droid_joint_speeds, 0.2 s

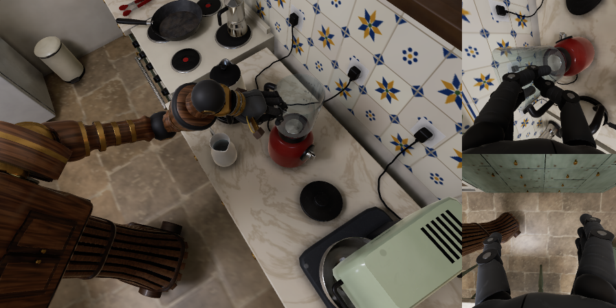R joints 34 90 119 -65 94 -105, 425 -381 435, 28 33 -90, 76 -65 0, 126, tips 0 -75 145, 23 74 147, 0 74 147, -23 74 147. L joints 40 37 105 16 -104 25, 649 503 342, 60 37 -71, -62 -34 -70, 1, tips 0 0 141, 23 9 140, 0 -19 147, -23 -12 146. Torso joints 841. Camera 702 108 968, -22 37 -91, 96 24 -13

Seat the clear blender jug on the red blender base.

[0.01, 0.00, 0.01, 0.00, 0.00, 0.01, 0.00, 0.000, 0.000, 0.000, 0.000, 0.000, 0.000, 0.000, 0.000, 0.000, 0.000, 0.000, 0.000, -0.12, 0.04, 0.02, 0.03, 0.10, 0.06, 1.00, 0.000, 0.000, 0.000, 0.000, 0.000, 0.000, 0.000, 0.000, 0.000, 0.000, 0.000, 0.000, 0.000]
